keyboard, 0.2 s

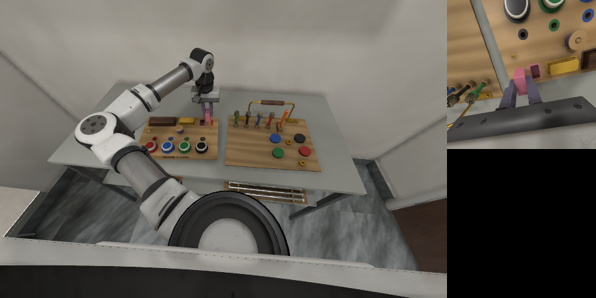R -72 472 522, 0 100 0, -100 0 3, 21. Base. Head 4 56. Camera 597, 0 83 56, 100 0 0

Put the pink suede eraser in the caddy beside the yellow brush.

> a23 f13 w12 x4
